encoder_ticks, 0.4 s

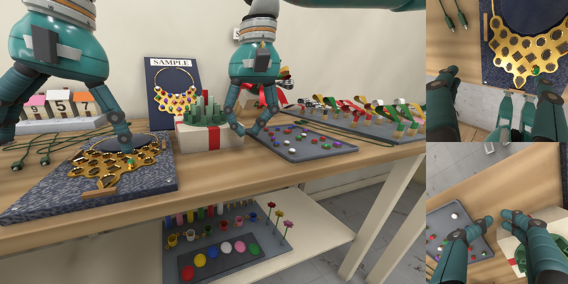R joints 90 64 -62 111 90 -93 -4, 462 -179 917, 0 1 -100, 33 94 1, 13, tips 0 -15 146, 12 14 146, -12 15 147. L joints 118 50 -92 106 -81 89 -10, 448 118 929, 0 25 -97, 2 -97 -25, 126, tips 0 75 145, 12 -74 147, -12 -74 147. Torso joints 436. Base. Head -16 23. Camera 193 -26 1010, 89 -26 -38, -28 -96 0
3073,2778,1344,3310,3072,995,2002,13,0,-15,146,12,14,146,-12,15,147,3389,2613,997,3253,1128,3059,1936,126,0,75,145,12,-74,147,-12,-74,147,436,0,0,2048,1865,2304

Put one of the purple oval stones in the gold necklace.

3025,2878,1344,3239,3078,1034,1967,13,0,-15,146,12,14,146,-12,15,147,3386,2613,996,3254,1125,3056,1936,126,0,75,145,12,-74,147,-12,-74,147,436,0,0,2048,1865,2304
